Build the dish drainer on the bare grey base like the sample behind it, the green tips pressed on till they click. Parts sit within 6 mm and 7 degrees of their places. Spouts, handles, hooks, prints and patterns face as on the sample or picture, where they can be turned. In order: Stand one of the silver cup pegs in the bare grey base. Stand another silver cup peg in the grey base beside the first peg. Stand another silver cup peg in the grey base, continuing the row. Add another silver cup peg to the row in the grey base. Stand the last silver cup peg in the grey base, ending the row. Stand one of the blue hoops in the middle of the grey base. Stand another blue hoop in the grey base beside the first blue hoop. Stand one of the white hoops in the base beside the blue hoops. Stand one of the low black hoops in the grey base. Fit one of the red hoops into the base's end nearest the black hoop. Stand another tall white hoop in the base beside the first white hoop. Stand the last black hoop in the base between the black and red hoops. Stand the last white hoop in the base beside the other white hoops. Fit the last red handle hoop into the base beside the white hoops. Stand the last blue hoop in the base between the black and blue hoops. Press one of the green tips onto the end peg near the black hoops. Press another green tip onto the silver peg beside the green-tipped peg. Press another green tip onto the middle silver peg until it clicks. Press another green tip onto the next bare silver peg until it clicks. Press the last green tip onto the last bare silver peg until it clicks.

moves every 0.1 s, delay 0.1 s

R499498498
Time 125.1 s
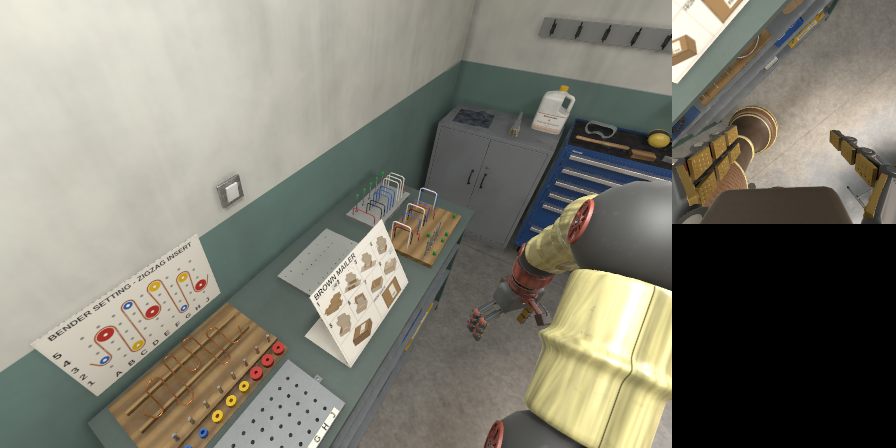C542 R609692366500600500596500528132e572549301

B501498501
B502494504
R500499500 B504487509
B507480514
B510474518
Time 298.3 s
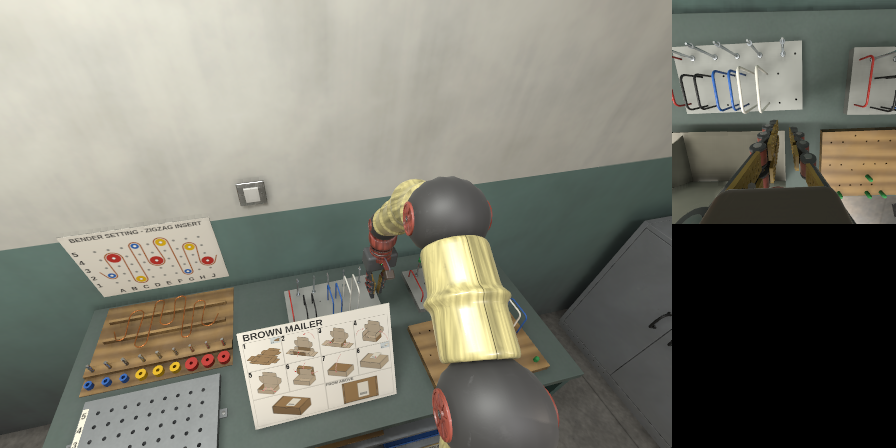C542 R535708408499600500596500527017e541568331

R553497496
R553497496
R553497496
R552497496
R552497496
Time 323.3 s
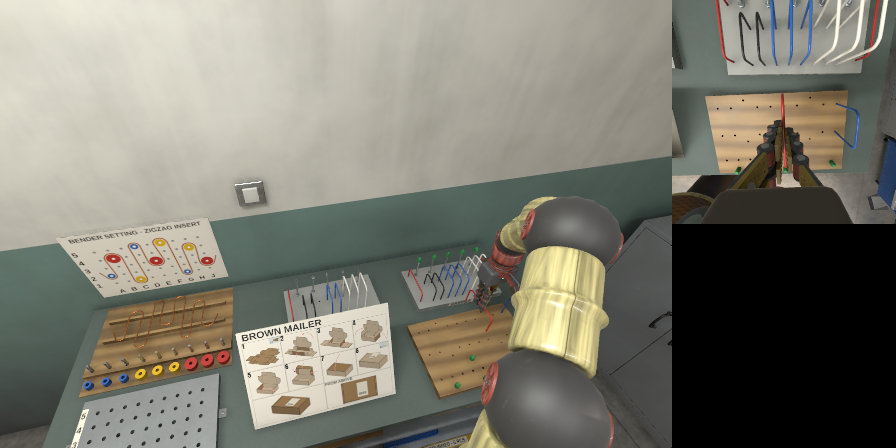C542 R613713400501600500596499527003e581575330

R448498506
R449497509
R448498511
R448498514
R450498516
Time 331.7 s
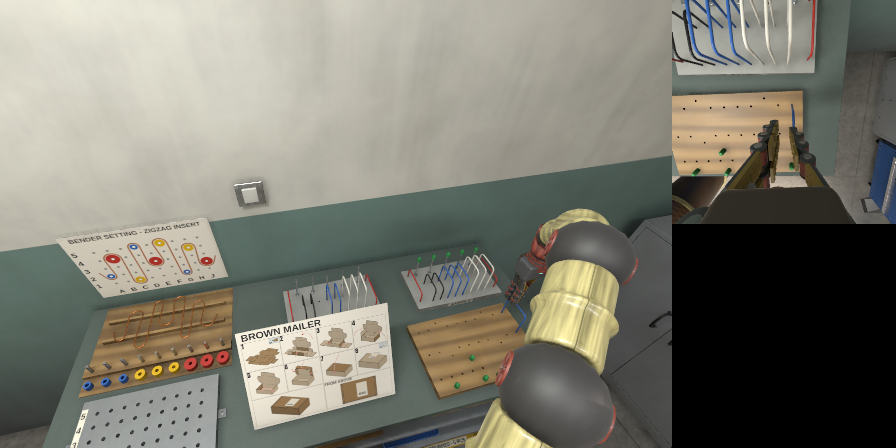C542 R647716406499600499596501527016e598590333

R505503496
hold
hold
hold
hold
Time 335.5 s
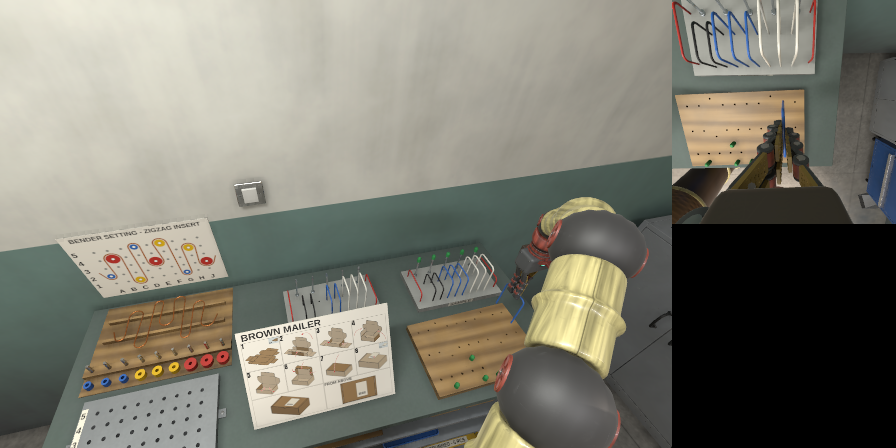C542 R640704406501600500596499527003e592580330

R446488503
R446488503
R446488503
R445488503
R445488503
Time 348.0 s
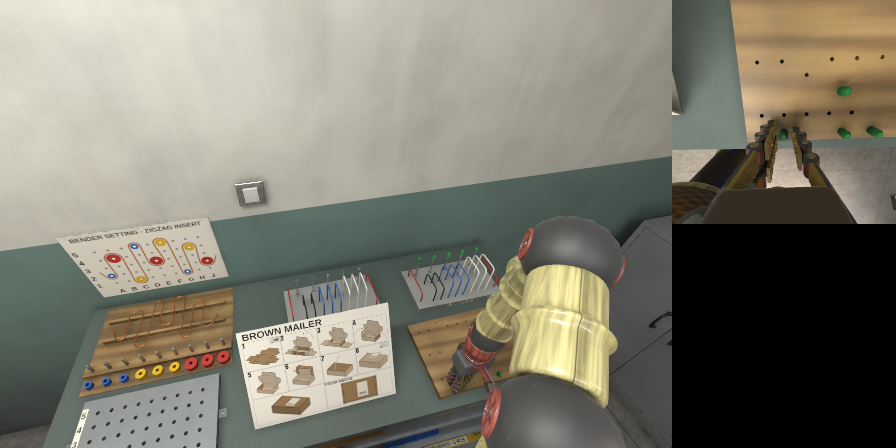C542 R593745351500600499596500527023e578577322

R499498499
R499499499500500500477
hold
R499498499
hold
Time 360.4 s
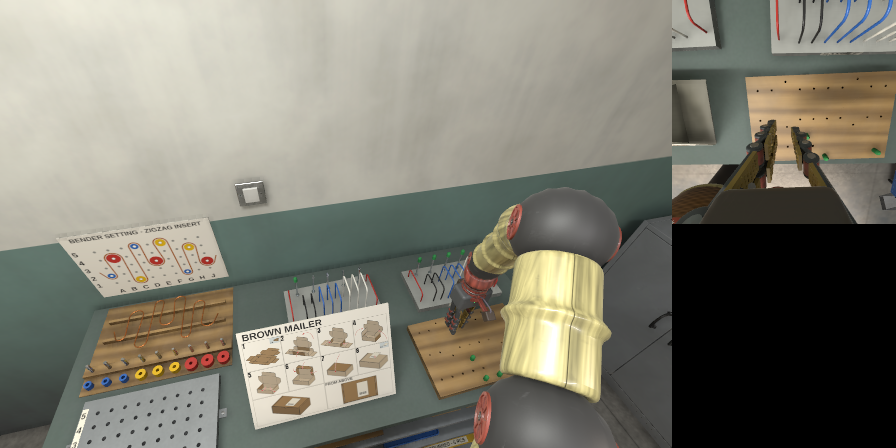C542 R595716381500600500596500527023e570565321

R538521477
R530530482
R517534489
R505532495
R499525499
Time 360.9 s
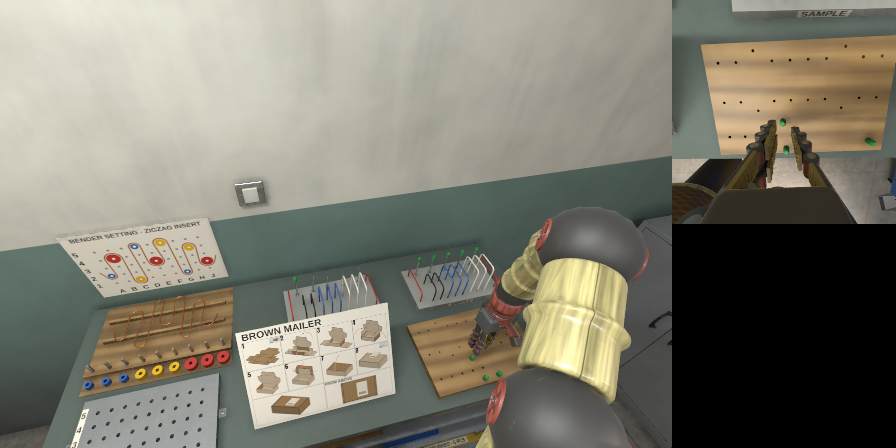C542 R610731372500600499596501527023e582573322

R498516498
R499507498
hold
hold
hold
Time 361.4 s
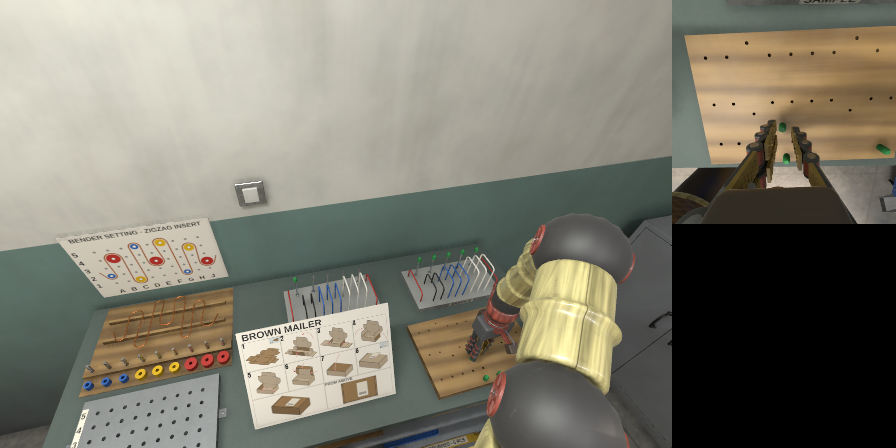C542 R611737372500600499596500527023e584578325

R499498500
hold
R498498500
R497498500
hold
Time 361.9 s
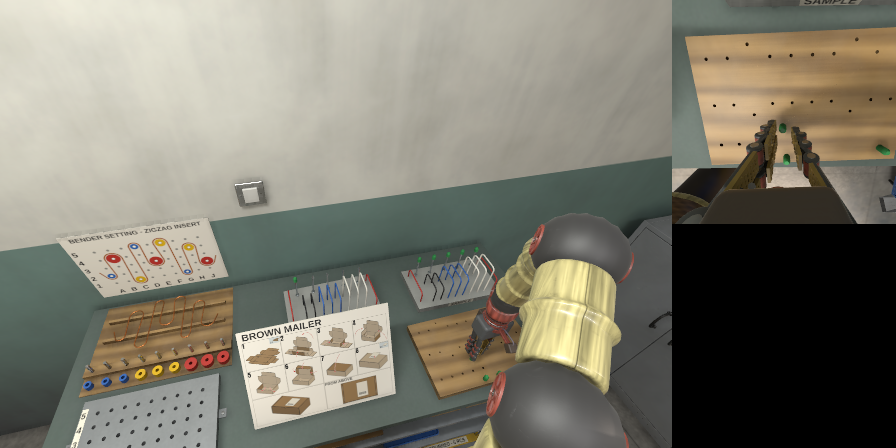C542 R610737372500600499596500527023e584578325

hold
hold
R500508498
R500517497
R499518497
R499512498
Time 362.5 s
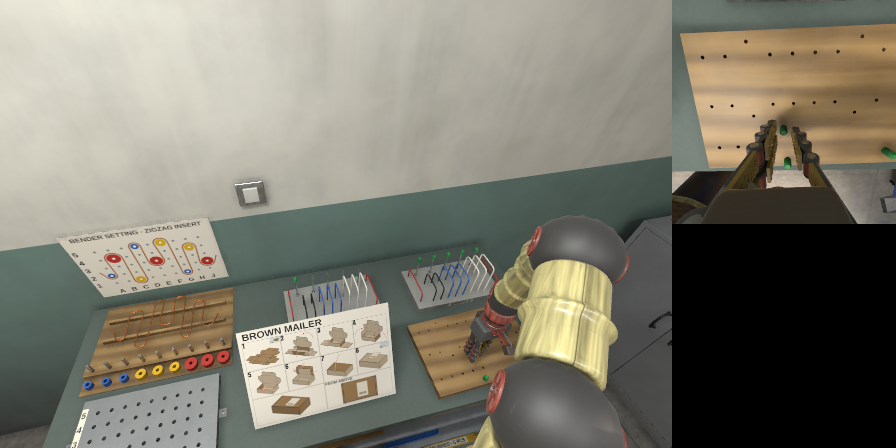C542 R610741372500600499596500527023e585581327

R499505498
hold
hold
hold
hold
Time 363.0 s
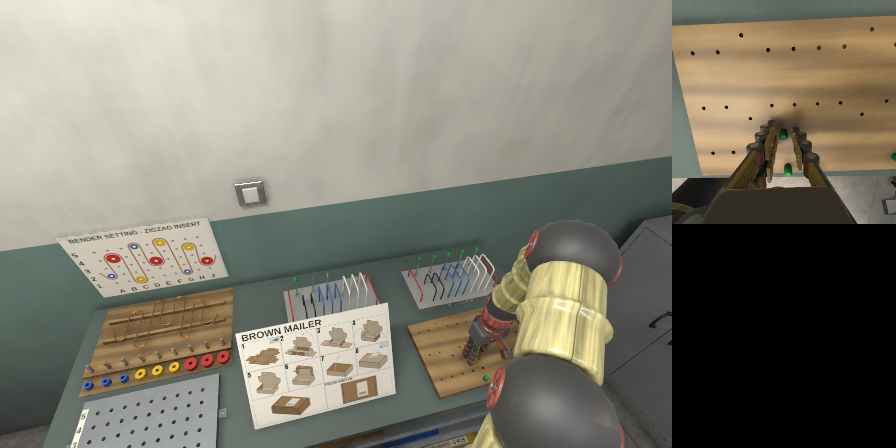C542 R610745372500600499596500527023e586584328

hold
hold
R500499499
hold
hold
hold
R499498498500500500477
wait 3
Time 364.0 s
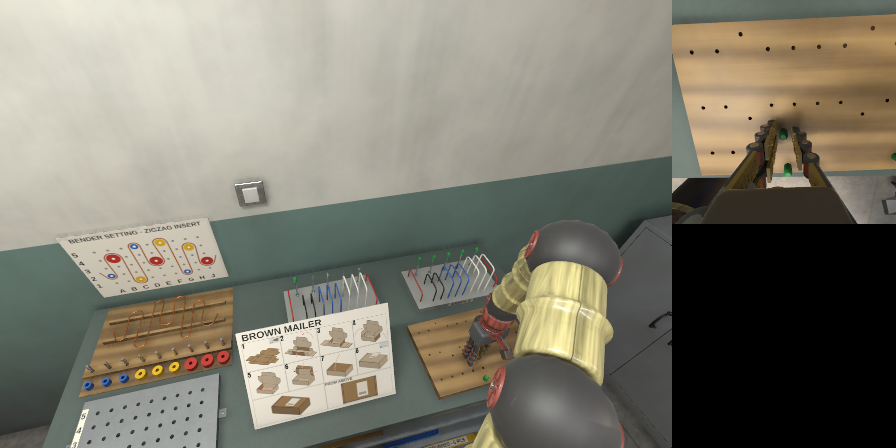C542 R610745372500600499596500527023e586584328

hold
hold
hold
hold
hold
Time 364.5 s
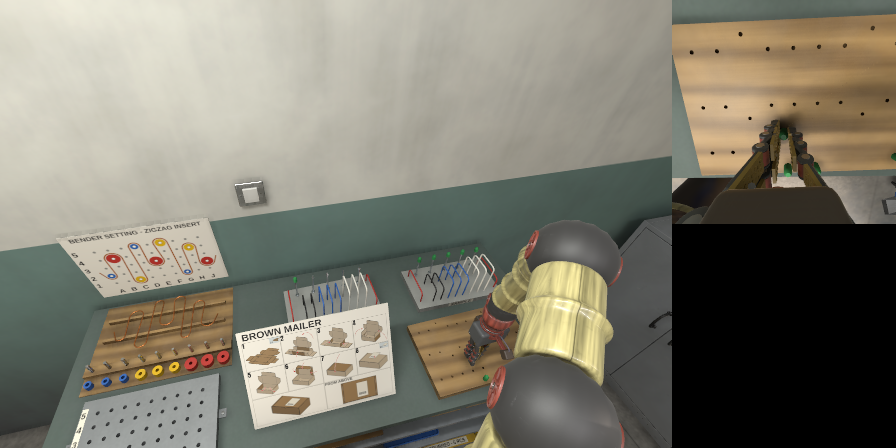C542 R610745372500600499596500527012e586584328

hold
hold
hold
R499488499
R499476499
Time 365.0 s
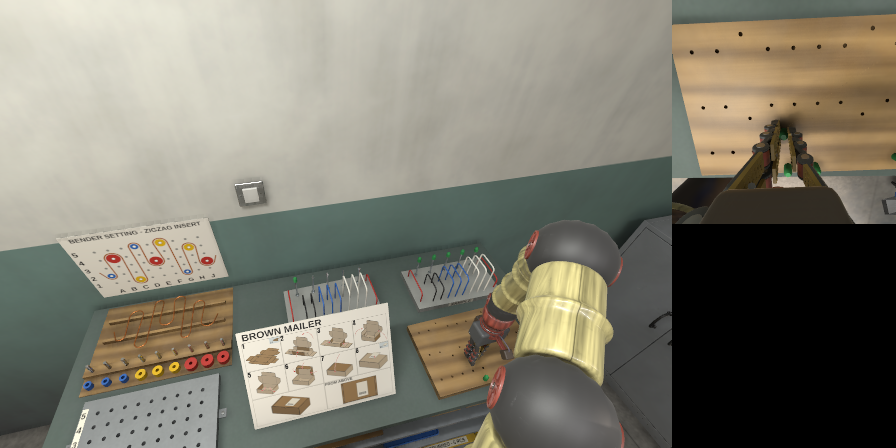C542 R610745372500600499596500527011e586584328

R499461500
R497453500
R488451506
R476457511
R464469518
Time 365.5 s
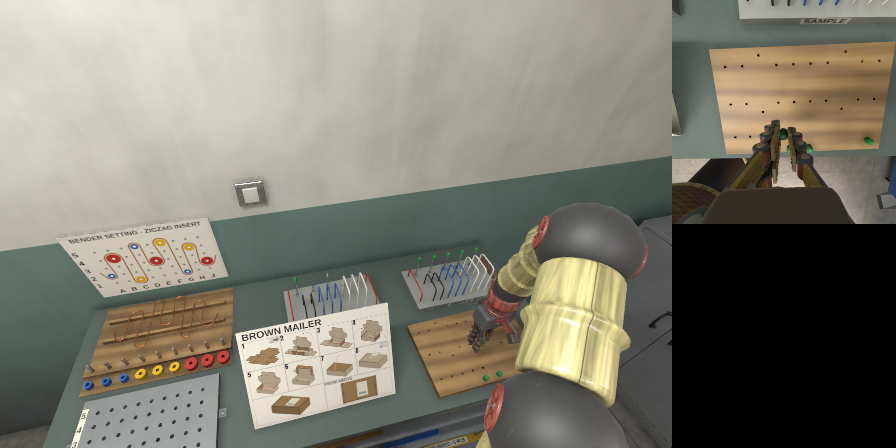C542 R606724374501600500596499527011e580570321

R456480523
R452488524
R452491524
R451492523
R451492523
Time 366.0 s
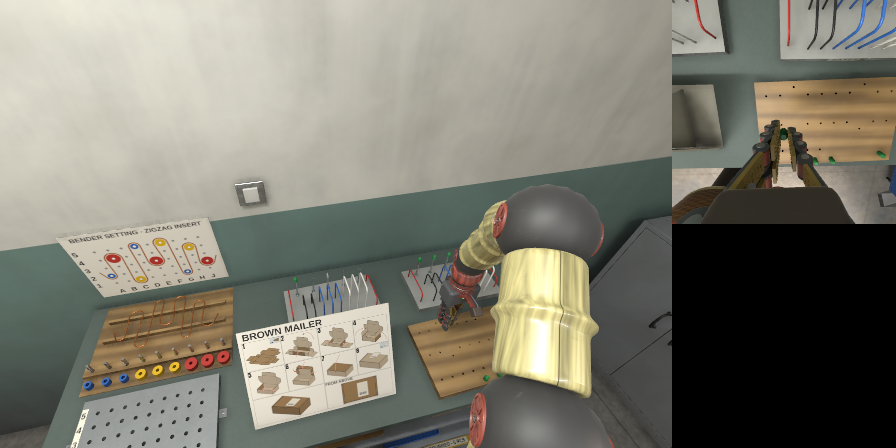C542 R583715385501600499596499527011e566565322

R451492524
R451493524
R451493524501500501500
R451492524
R451492524
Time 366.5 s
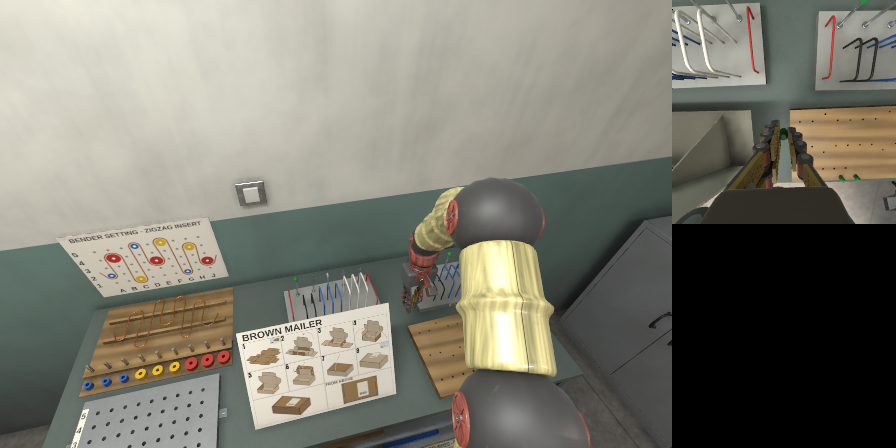C542 R557712398501600499596499527011e552566327

R452493523
R452493524
R452492524
R452492524
R452492524
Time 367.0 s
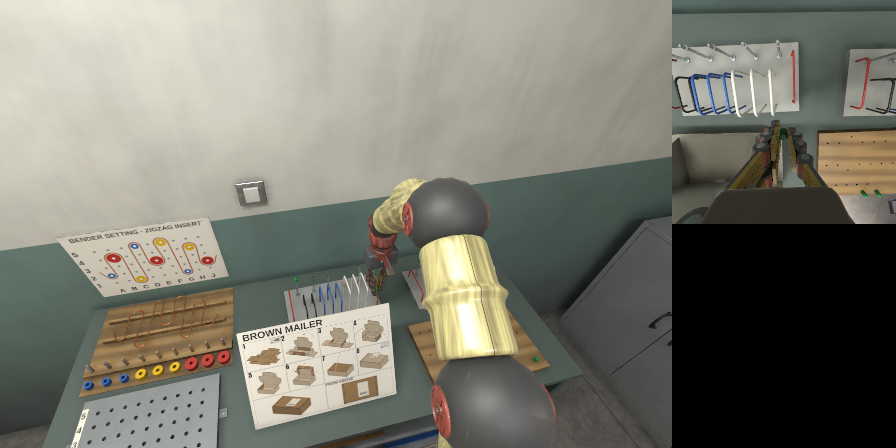C542 R531708411501600499596499527011e540569332

R452492524
R453492524
R453493523
R453493523
R453493524
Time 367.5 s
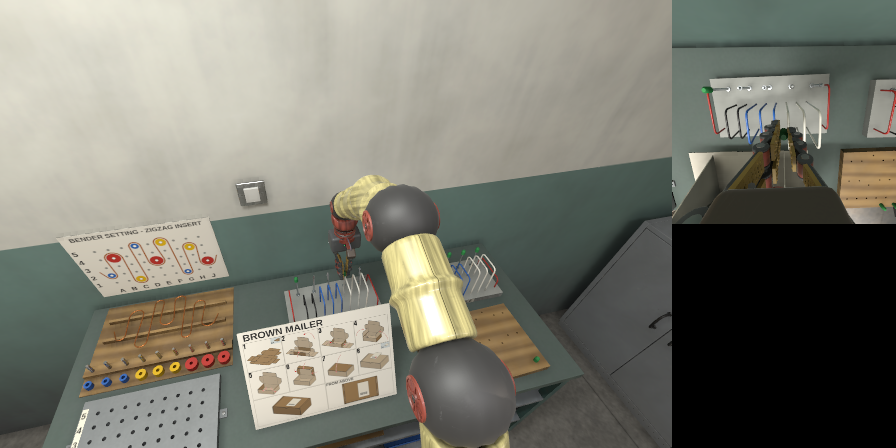C542 R504705424501600499596499527011e527577338

R453495524
R455504522
R460513520
R474523513
R488528506
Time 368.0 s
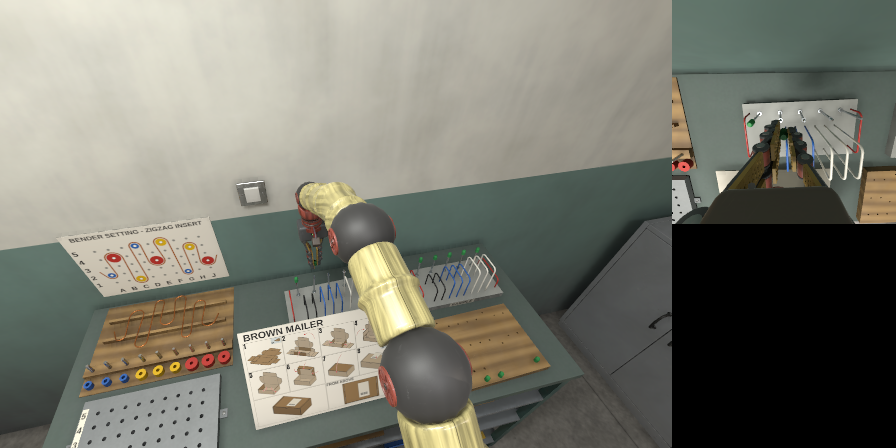C542 R480708436501600499596499527011e514591346

R499525501
R502516499
R502507498
R502502498
hold
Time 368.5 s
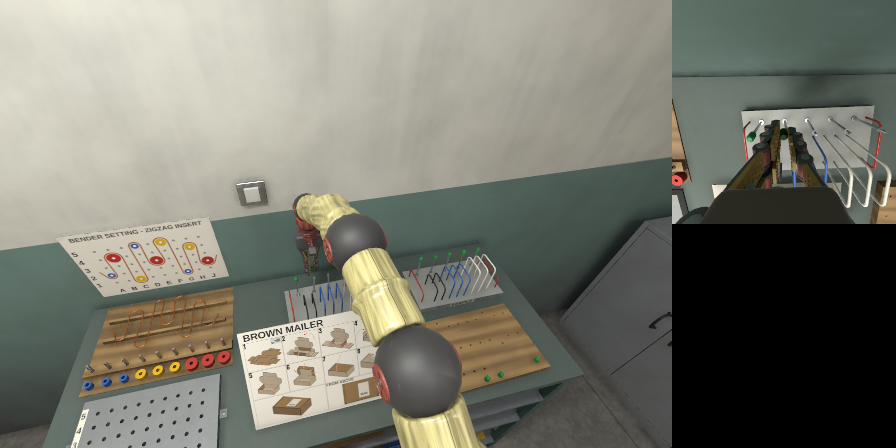C542 R478718437500600500596500527011e511600349

hold
hold
hold
R503497499
hold
R503498499
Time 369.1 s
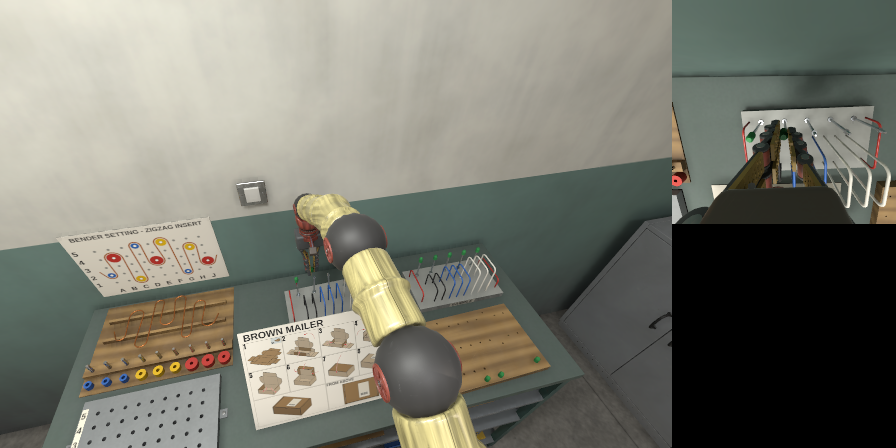C542 R479718437500600500596500527011e512600349

hold
hold
R504499495
R506500492
R506501492
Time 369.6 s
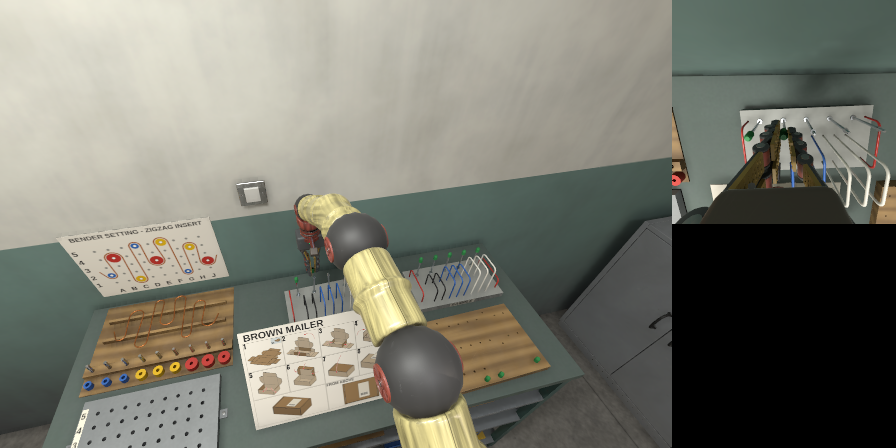C542 R480718436500600500596500527011e512599349

R505501494
R504502496
R503502498
R502503498
R502504498
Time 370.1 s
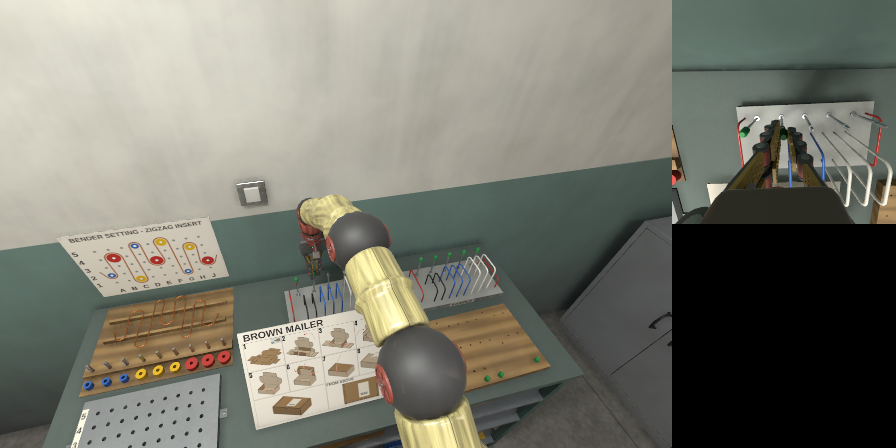C542 R481720434500600500596500527011e513598348

R501504498
R502505498
R502506498
hold
hold
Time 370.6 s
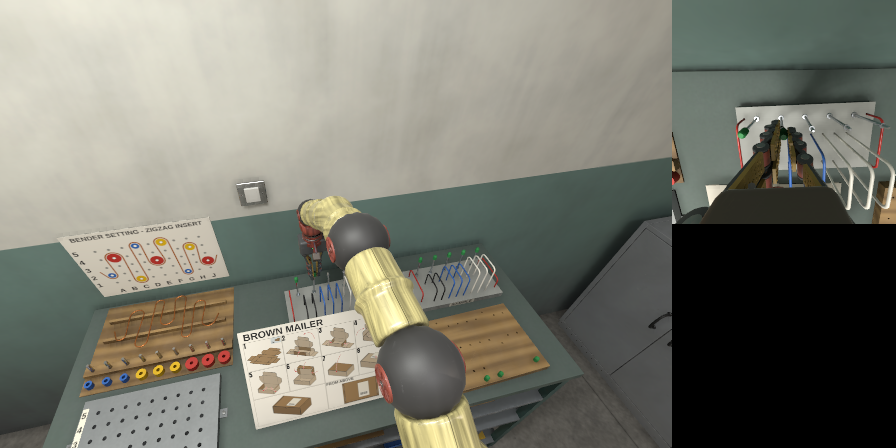C542 R481721435500600500596500527011e512599349

hold
R501497498
R500490499
R497488504
R495491507
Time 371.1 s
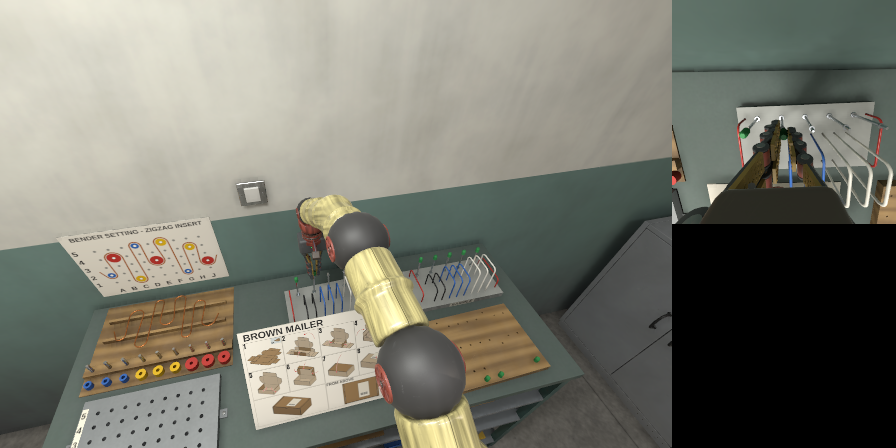C542 R481719435500600500596500527011e513598348

R497496504
hold
hold
hold
R504500495
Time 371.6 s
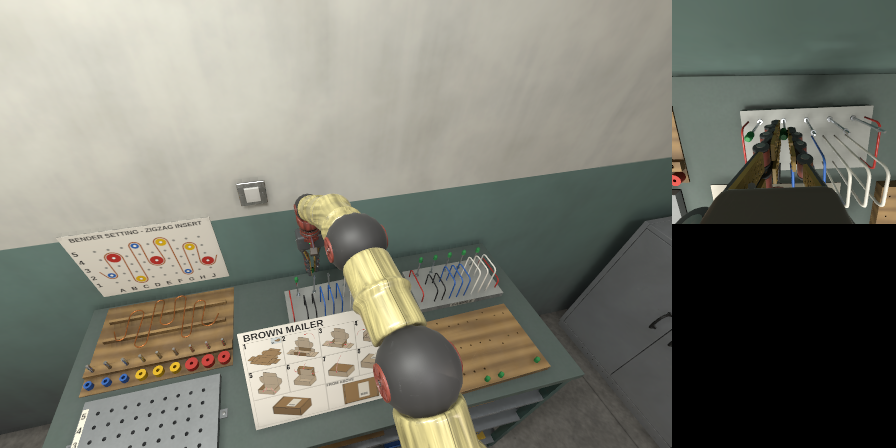C542 R479718437500600500596500527011e512600349

R506502493
R506502493
R504502495
R502503497
R502504499
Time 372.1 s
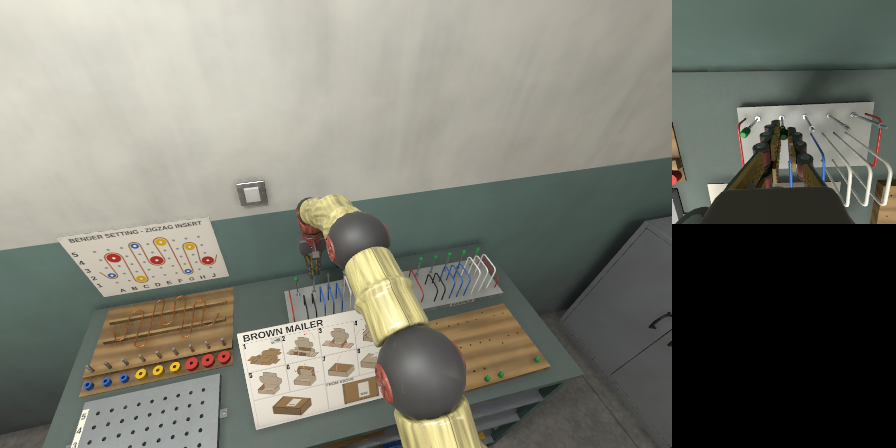C542 R481720435500600500596500527011e512598348

R501505499
R502504499
R502503498
hold
hold
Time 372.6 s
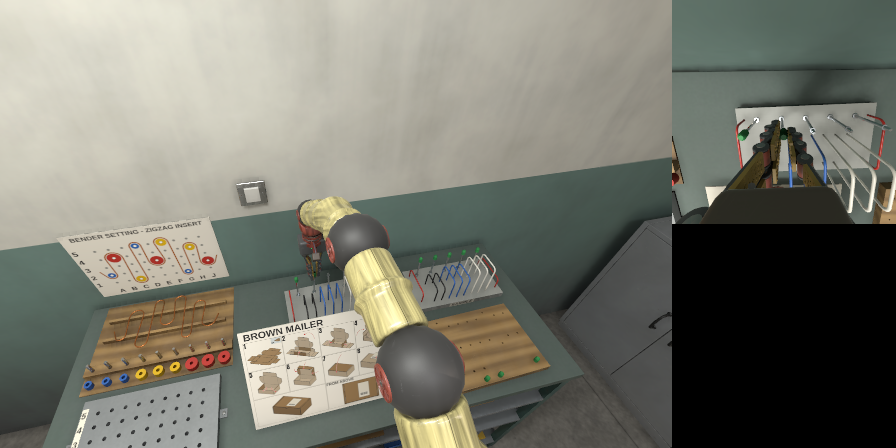C542 R481722435500600500596500527011e512600349

R501506496
R501509495
R501510494
R501512494
R501515493
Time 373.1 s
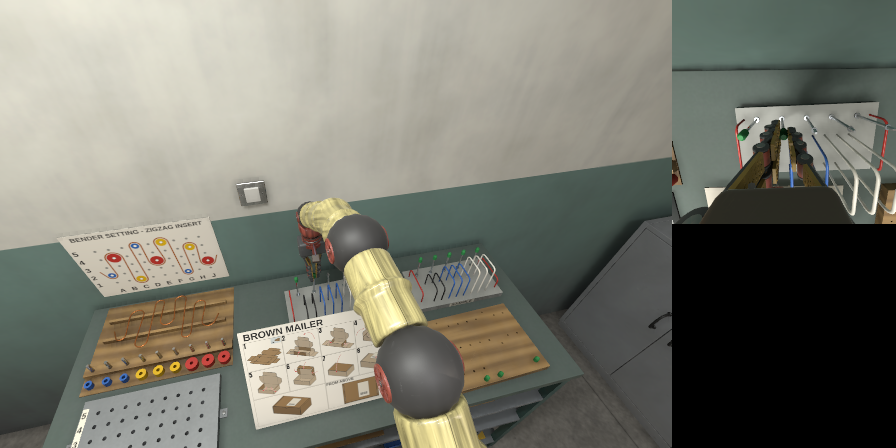C542 R480723435500600501596500527011e512600350

R500514494
R501515494
R502514495
R502508497
R501502499
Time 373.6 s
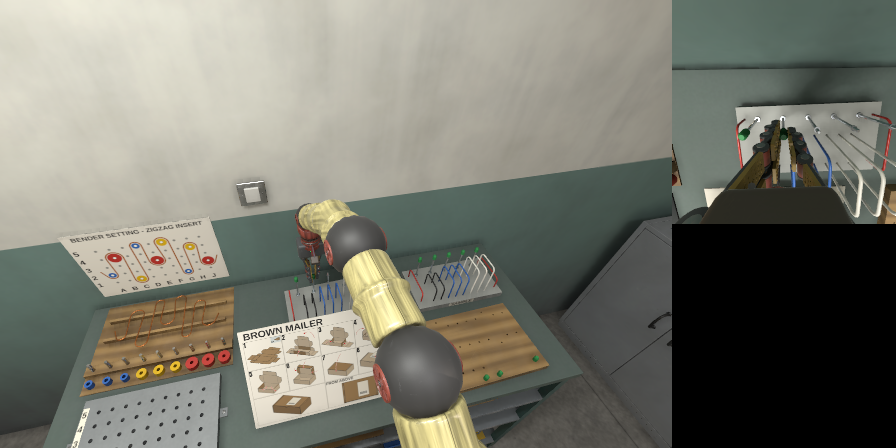C542 R479724435500600501596500527011e511601351

R501500499
hold
hold
R502498496500500500512
R502497498
